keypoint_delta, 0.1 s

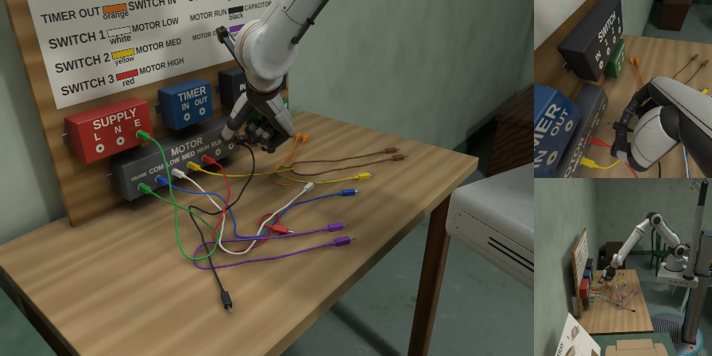R -84 405 898, -58 80 15, 63 33 70, 0, tips 27 52 154, 27 79 156, 9 65 88, -14 62 79, -31 59 72. Base. Camera 497, -2 48 88, 100 4 0

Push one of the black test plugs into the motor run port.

R492521508502500507504500505t502519490i503481487m500500500r499500499l501500500 B500500500
